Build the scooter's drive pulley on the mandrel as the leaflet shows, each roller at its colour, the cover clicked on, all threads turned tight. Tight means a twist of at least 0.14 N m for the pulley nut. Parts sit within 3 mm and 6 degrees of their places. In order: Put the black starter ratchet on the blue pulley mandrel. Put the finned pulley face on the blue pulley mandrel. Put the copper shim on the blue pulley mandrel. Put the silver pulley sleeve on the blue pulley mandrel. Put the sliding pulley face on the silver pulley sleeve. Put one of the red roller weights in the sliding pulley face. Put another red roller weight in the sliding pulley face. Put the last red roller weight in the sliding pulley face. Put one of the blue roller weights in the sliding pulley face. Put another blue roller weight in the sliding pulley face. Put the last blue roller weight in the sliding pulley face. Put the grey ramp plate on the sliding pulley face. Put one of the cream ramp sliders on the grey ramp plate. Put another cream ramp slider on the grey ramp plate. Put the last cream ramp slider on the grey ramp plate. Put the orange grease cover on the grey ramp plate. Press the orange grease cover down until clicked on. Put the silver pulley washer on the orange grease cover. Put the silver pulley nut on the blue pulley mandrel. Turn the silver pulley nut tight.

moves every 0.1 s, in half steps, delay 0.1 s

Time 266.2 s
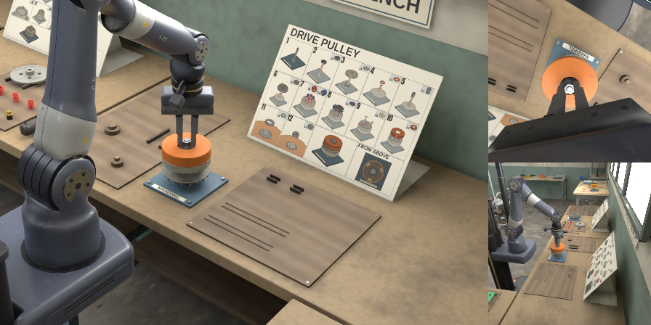C533 R475724611500600500400500492018e432613561

hold
hold
R498500501500504500516
hold
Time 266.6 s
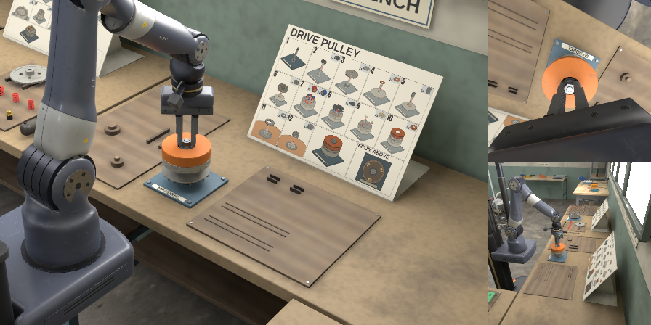C533 R475724611500600500400500496021e432613561

hold
hold
R499498502
R499484502
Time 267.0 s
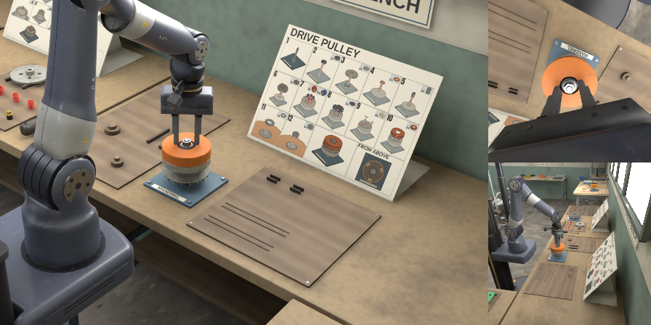C533 R475724612500600500400500497034e432613561

R498468499
R498450499
R498436501
R498430501
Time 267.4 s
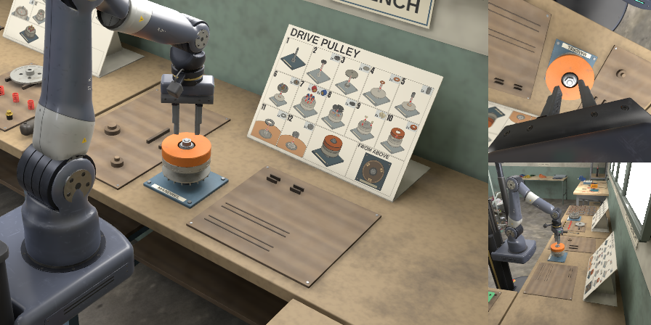C533 R475715611500600500400500497034e430612557

R498436501
R500452500
R499468502
R498484501
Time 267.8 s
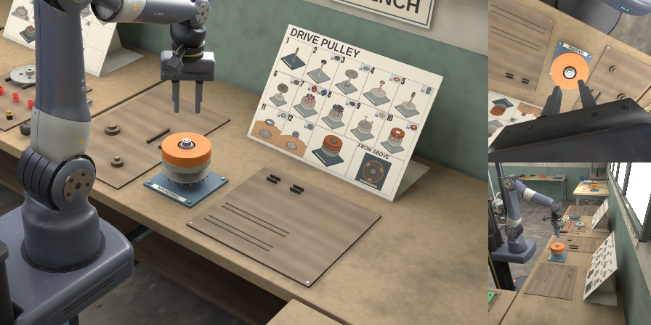C533 R475702611500600500400500497034e425611552

hold
hold
hold
hold
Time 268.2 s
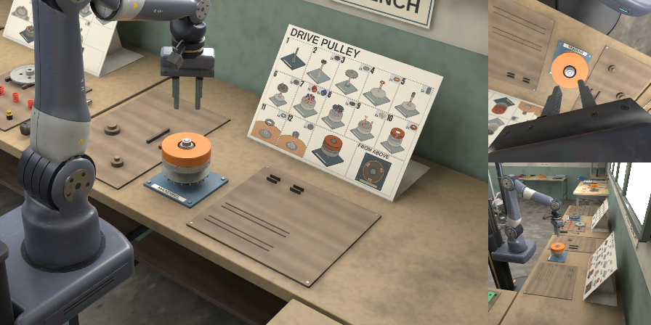C533 R475701611500600500400500497034e425611552

hold
hold
hold
hold
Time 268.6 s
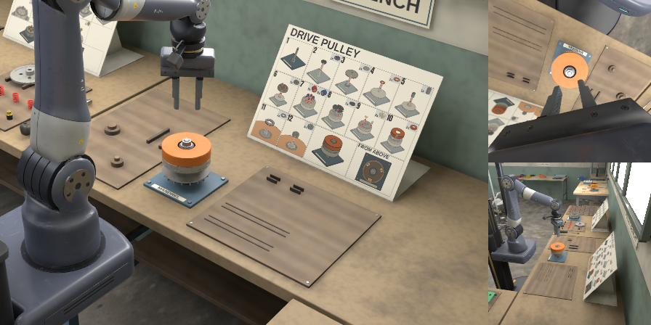C533 R475702611500600500400500497034e425611552

hold
hold
hold
hold
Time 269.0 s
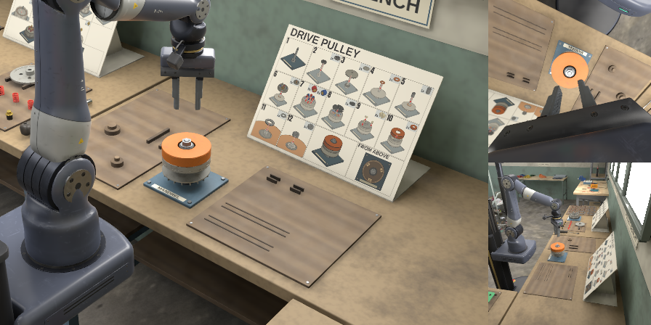C533 R475702611500600500400500497034e425611552

done
